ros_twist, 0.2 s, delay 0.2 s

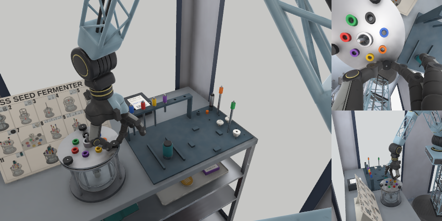R 553 369 196, 2 -2 -100, 58 -81 3, 19, tips 0 -22 174, 30 95 177, 0 20 177, -30 94 176. Camera 2 285 690, 81 -12 -58, -16 -99 -1

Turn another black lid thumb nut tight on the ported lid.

twist: {linear: {x: 0.000, y: 0.000, z: 0.000}, angular: {x: 0.00, y: 0.00, z: 0.00}}
gripper: {position: 0.006}
thumb: {thumb_x: 0.000, thumb_y: -0.130, thumb_z: 0.055}
index: {index_x: 0.000, index_y: 0.000, index_z: 0.000}
middle: {middle_x: 0.000, middle_y: 0.200, middle_z: 0.115}
ring: {ring_x: 0.000, ring_y: 0.000, ring_z: 0.000}
